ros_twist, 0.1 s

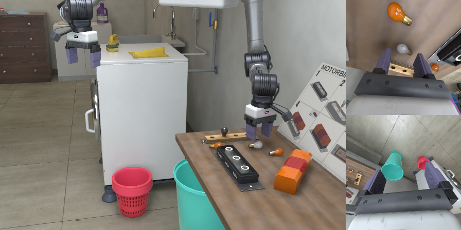R 536 -163 272, 0 0 -100, 0 -100 0, 94. L 319 404 54, 0 0 -100, 86 -51 0, 55. Base. Camera 1413 699 532, -81 -47 -35, -51 86 2

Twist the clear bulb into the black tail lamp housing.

right_twist: {linear: {x: 0.000, y: 0.000, z: 0.000}, angular: {x: 0.00, y: 0.00, z: 0.00}}
right_gripper: {position: 0.094}
left_twist: {linear: {x: -0.004, y: 0.013, z: 0.001}, angular: {x: -0.01, y: 0.00, z: 0.59}}
left_gripper: {position: 0.055}
cmd_vel: {linear: {x: 0.000, y: 0.000}, angular: {z: 0.00}}
